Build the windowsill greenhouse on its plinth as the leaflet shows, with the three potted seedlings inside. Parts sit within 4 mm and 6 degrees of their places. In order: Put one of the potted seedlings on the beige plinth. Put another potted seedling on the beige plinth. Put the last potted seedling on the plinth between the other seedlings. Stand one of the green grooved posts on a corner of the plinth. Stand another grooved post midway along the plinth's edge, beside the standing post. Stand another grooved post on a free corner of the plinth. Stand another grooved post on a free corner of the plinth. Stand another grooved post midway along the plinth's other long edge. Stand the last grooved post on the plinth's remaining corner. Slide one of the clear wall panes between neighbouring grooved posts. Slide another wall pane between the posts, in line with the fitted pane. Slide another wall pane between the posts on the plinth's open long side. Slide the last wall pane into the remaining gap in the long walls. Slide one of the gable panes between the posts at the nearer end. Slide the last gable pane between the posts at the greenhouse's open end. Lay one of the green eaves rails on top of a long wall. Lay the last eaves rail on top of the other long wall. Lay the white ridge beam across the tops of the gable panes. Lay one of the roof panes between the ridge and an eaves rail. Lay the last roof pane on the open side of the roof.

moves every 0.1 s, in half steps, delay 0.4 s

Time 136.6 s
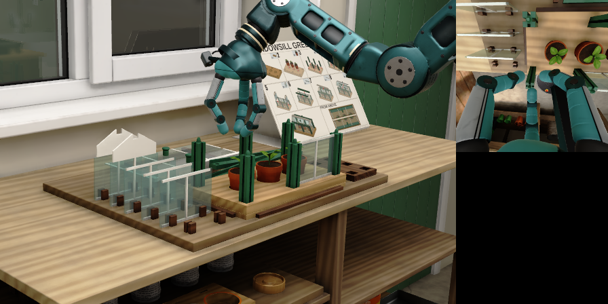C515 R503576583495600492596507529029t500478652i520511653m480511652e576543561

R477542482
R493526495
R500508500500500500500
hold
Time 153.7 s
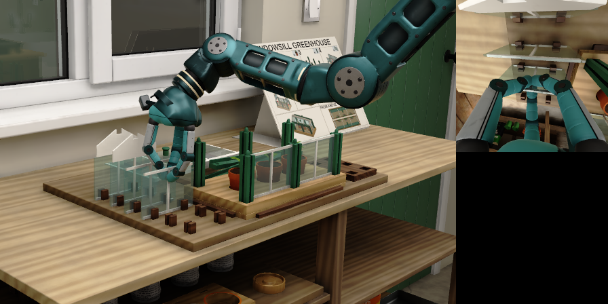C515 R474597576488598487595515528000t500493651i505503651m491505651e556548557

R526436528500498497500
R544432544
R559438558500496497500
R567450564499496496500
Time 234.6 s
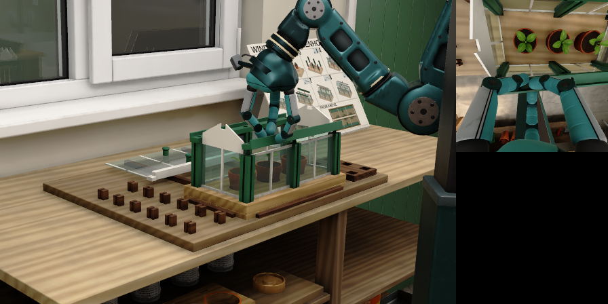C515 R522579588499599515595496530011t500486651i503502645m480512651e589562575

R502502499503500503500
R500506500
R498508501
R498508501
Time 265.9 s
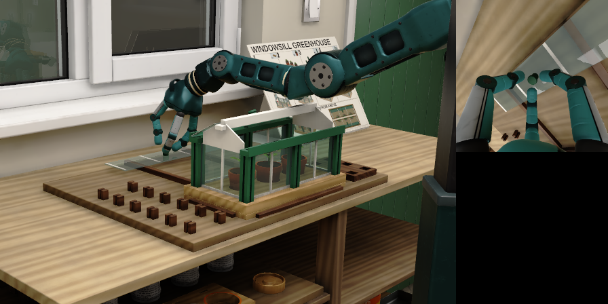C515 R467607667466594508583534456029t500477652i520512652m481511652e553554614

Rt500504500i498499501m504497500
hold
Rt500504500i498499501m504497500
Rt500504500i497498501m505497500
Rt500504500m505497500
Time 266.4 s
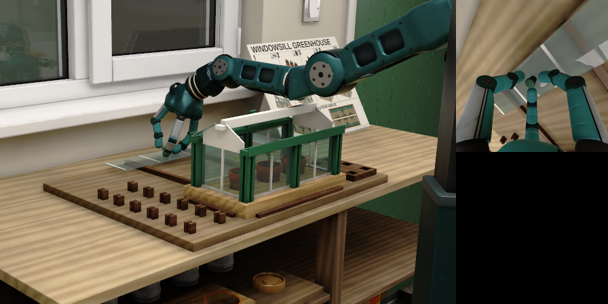C515 R467608667466594509583534456027t500477652i518511651m481511652e553553615

Rt500502500i497498501m505497500
Rt500499500i497498500m500500499
Ri496498500
Ri496498500
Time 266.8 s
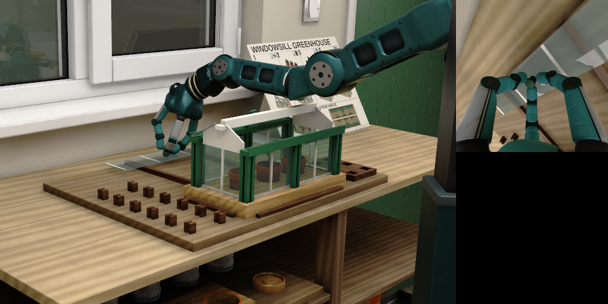C515 R467608667466594509583534456016t500483653i514508652m486508653e553553615

Rt500503499i498499499m505497498
Rt500510496i492496495m513493494
Rt500516492i486492490m519489489
Rt500517491i483490488m520488487
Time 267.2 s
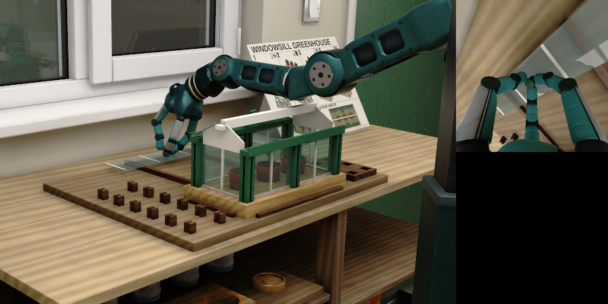C515 R467608667466594508583534456014t500481653i510506652m486508653e553553615

Ri484491489
hold
Ri485491490m519488488
Rm519488488
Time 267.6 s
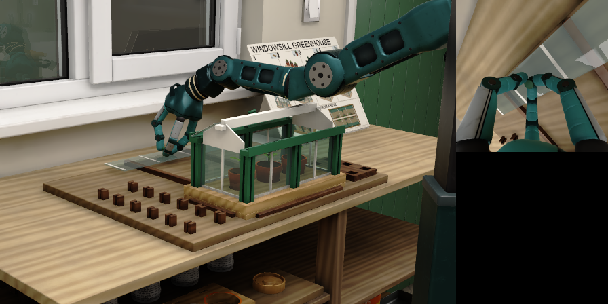C515 R467609667466594508583534456010t500483652i508505651m489507652e553553614

R500490500
R500474500
R498456501m518488488
R500442500m518488488
R500448500m518488488
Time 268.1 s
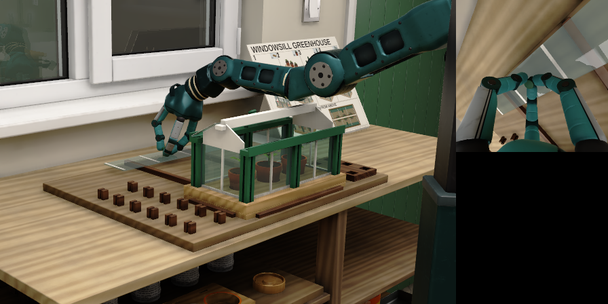C515 R467608667466594508583534456010t500483652i508505651m489507652e553554614

R500474500m518488488
Rm518488488
Rm518487488
Rm518487488
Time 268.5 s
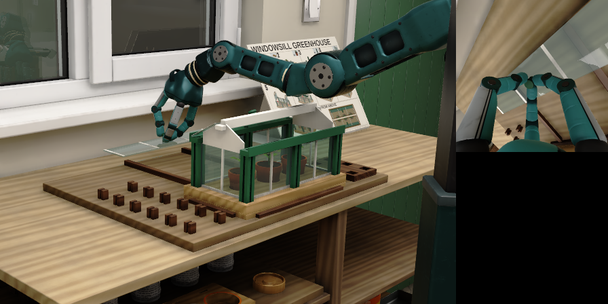C515 R467599667466594508583534456010t500483652i508505651m489507652e553554614

Rm518487488
Rm518487488
Rm518487488 B497500500
Rm518487488 B487500499
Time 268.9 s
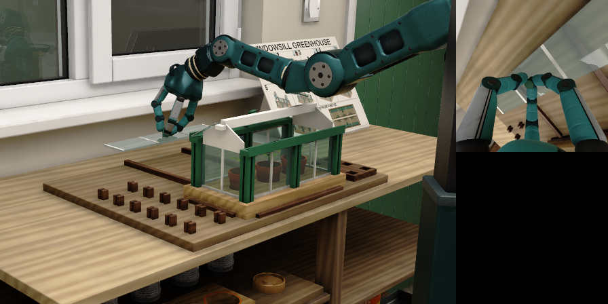C515 R466597667466594508583534456010t500483652i508505651m489507652e553553614

Rm518487488 B474500496
Ri486491490m518487488 B461501487
Ri486491490m517487488 B450502482
Ri486491490m517487488 B442502483
Ri486491491m517486488 B438502485
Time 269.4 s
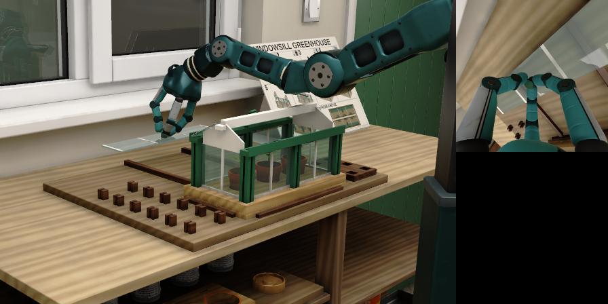C515 R464598662466594507584534458010t500483652i508505651m489507652e552553608

Ri486491491m517486488 B438503486
Ri486491491m517486488 B441503488
Ri486491490m517486488 B447503492
Ri486491490m517486488 B456503495
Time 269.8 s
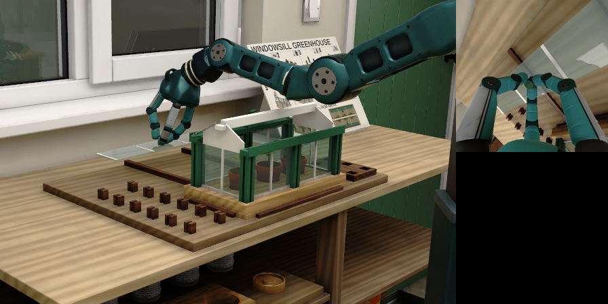C515 R466597642466594508583534456010t500483652i508505651m489507652e553553586

Ri486491490m517486488 B467503497
Rt499517492i486491491m517486488 B480502500
Ri486491491m517486488
Ri486491491m517486488
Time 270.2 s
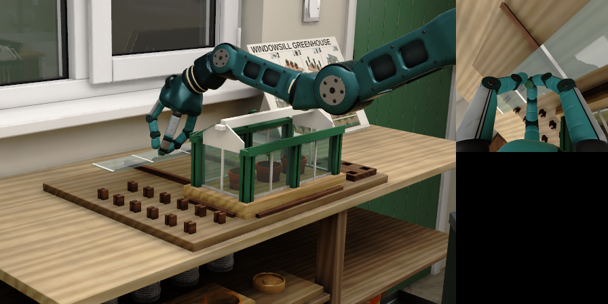C515 R468597623466594509582534454010t500483652i508505651m489507652e553553568

Ri486490490m517485488
Ri486490490m517485488
Rt499517491i486490490m517485488
R501496494t499517491i486490491m517485488
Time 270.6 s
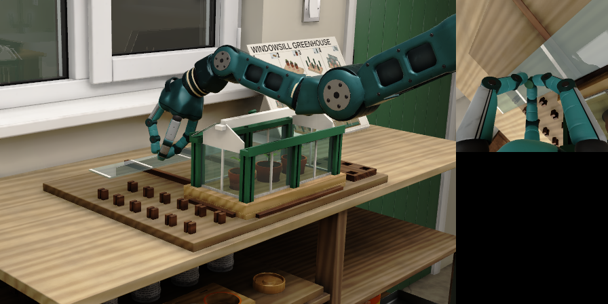C515 R469597614466594510581534453010t500483652i508505651m489507652e553553559

Rt499517491i486490491m517485488
Rt499517491i486490491m517485488
Rt499517491i486490490m517485488
Rt499517491i486490490m517485488
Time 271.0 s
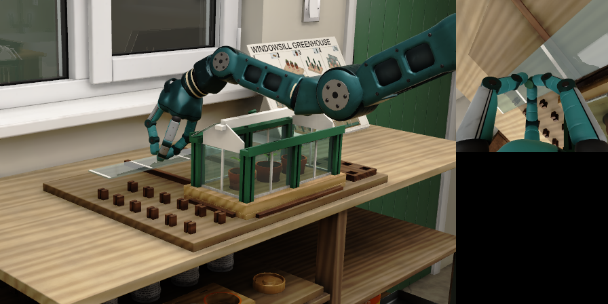C515 R468597615466594509582534453010t500483652i508505651m489507652e553553559

R504492499t499517491i487490490m516485488 B500500500
R513474503504498502500t499517491i487490491m516485488
R524452506505496503500t499517491i487491491m516485488
R539434509509492505500t499517491i487491491m516484488
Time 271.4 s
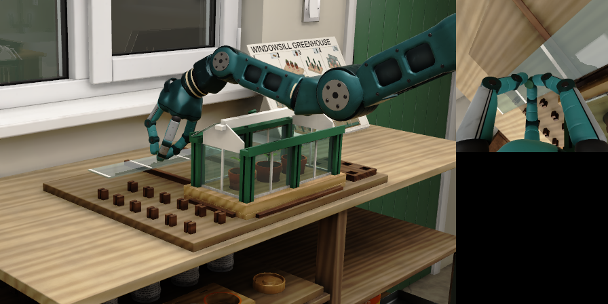C515 R468597615466594509582534453010t500483652i508505651m489507652e553553559

R550420507514490507500t499517491i487491491m516484488
R562418503515490508500t499517491i487491491m516484488
R568420498515490508500t499517491i487491491m516484488
R575428493516492510500t499517491i487491491m516484488
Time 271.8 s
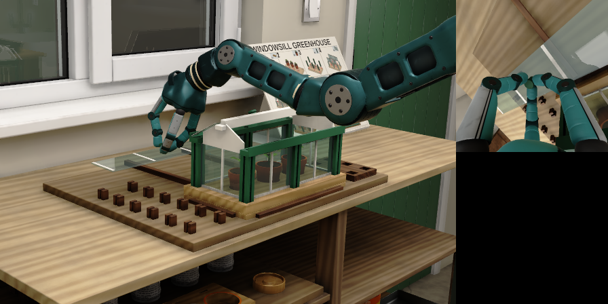C515 R471592615465593511582536455010t500483652i508505651m489507652e555556559

R581436487516492510500t499517491i487491491m516484488
R587444482515494511500t499517491i487491491m516484488
R590452480513498513500t499517491i488491492m516484488
R594462476510502512500t499517491i488491492m516484488
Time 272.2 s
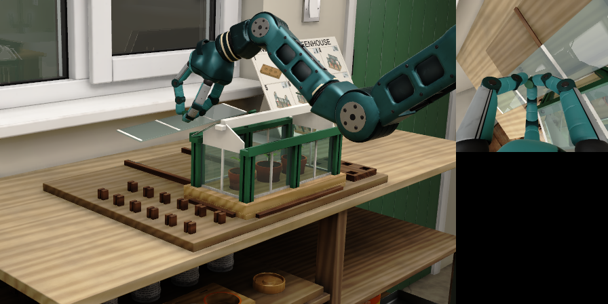C515 R483574617458589518582546466010t500483652i508505651m489507652e563563559

R598472473510504512500t499517491i488491492m516484488
R599484472507504512500t499517491i488491492m516484488
R596500472505506512500t499517491i488491492m516484488
R589524473503508510500t499517491i488491492m516484488
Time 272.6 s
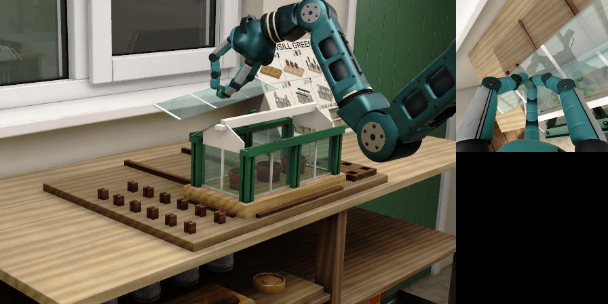C515 R501562613449582527578557475010t500483652i508505651m489507652e573572558

R573540478502508509500t499517491i488491492m516484488
R544546487501506507500t499517491i488491492m516484488
R519540495501504504500t499517491i488491492m516484488
R504524499t499517491i488491492m516484488
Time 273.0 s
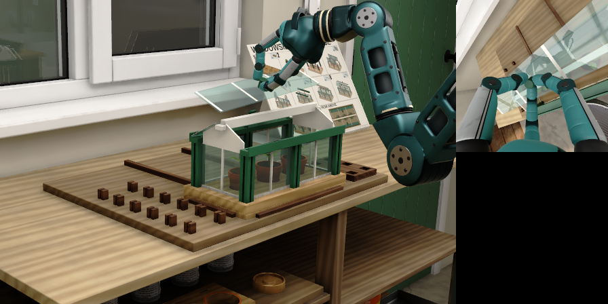C515 R522558607443575534571566476010t500483652i508505651m489507652e586581552

Rt499517491i488491492m516484488
Rt499517491i488491492m516484488
Rt499517491i488491492m516484488
R502502499t499517491i488491492m516483488
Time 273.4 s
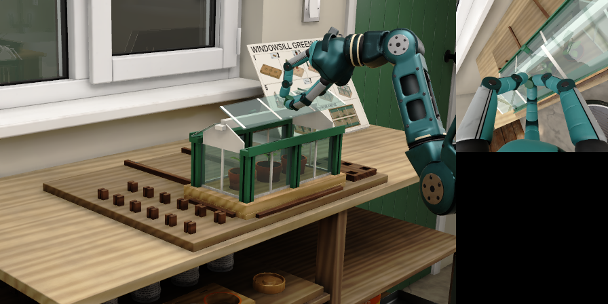C515 R533566604440571538566570474010t500483652i508505651m489507652e596589540

R503510500500498503500t499518490i488491492m516483488
R504516502502496506500t499518490i489491492m516483488
R504518502504496507500t499517491i489491492m516484488
R503518500501496507500t499517491i489491492m515484488
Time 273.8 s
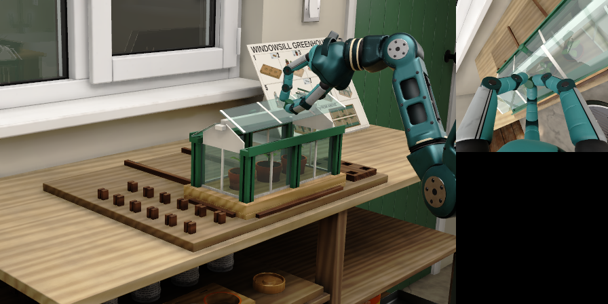C515 R533567604441571538567570474010t500483652i508505651m489507652e597589540

R504520499501496507500t499517491i489491492m515484488
R503518500502496506500t499517491i489491492m516483488
R503516500t499517491i489491493m516483488
R501512502t499517491i489492493m515483488
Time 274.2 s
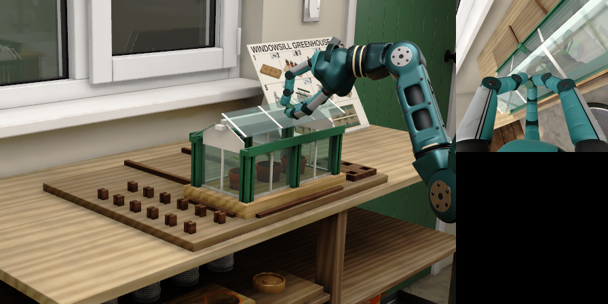C515 R533570604437568538565573476010t500484652i508505651m489507652e599591536

R500512500t499517490i489492492m515483488
R500510500t499517491i489491492m516483488
R502506499t499517491i489492493m516483488
R503504497t499517491i489492493m515483488
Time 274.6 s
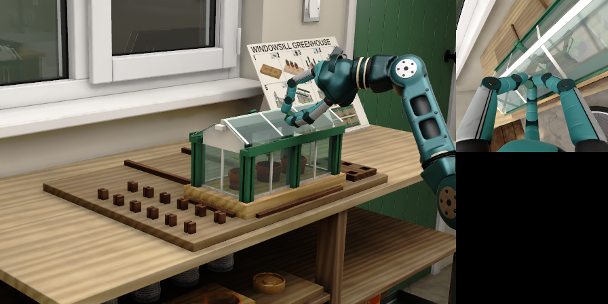C515 R534574604434565537562575479010t500484652i508505651m489507652e602592533

Rt499517491i489492493m515483488
Rt499517491i489492493m515483488
Rt499517491i489492493m515483488
Rt499517491i489492493m515483488
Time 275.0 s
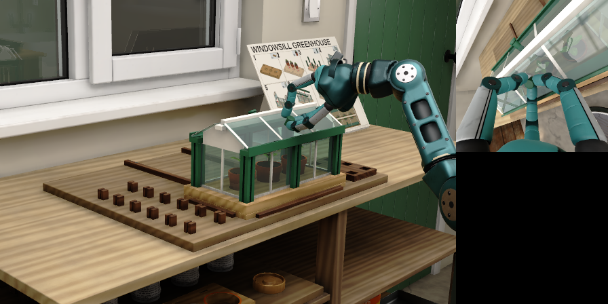C515 R534576604434565537562575478010t500484652i508505651m489507652e602592531

Rt499511494i493495495m511490493
Rt500503499i498499499m503497499
Rt500499500i501500500m499500500
Rt500499500i501501500m499501500
R498502501t500499500i502501500m498501500
Rt500498500i502501500m498501500
Rt500495499i508504500m494504500
Rt500495500i510506501m492505501
Rt500497500i512507502m492505501
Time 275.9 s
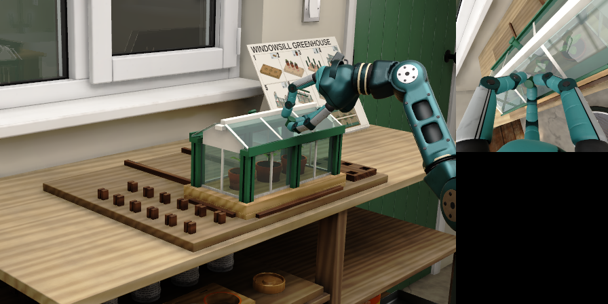C515 R534576604434565537562575478014t500481652i510506651m487507652e602593531

Rt500501501i511506503m493504502
R500498500i510506503m494503501
R505490496t500501500i509505503
R509478492m501500500
R512464490i501500501m503498500
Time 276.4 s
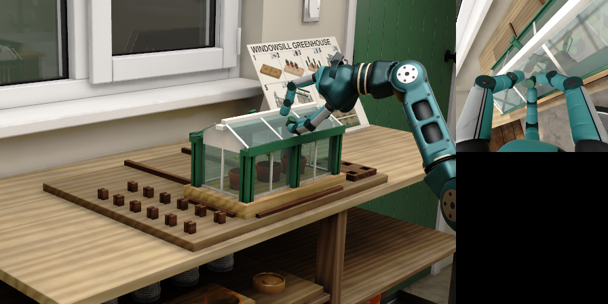C515 R534576604434565537562575479025t500476652i516509650m482510652e602593531

R517454486i496498500
R520442481i494497499
R522440479
R519450482
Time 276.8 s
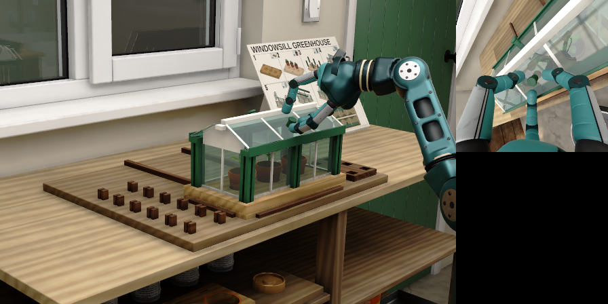C515 R535574603434565537562575478035t500478652i525514653m477513653e602592532

R514466488
R506484495
hold
hold
